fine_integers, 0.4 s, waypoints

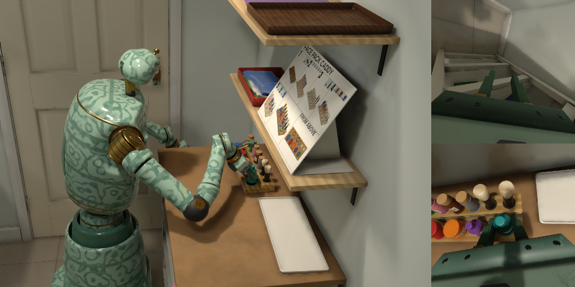R 612 -130 850, 66 12 -74, 16 -99 -2, 33. L 410 333 622, 57 0 -83, 83 0 57, 35. Base. Camera 154 -1751 1896, 16 86 -48, 99 -16 4
61199,-13032,84986,-28519,-2129,-11029,3318,41018,33289,62242,18794,18812,5858,3501,0,0,0

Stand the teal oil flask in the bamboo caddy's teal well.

61074,-12861,84054,-28498,-2119,-11061,2334,41011,33287,62245,18856,18675,5841,3501,4,44,0
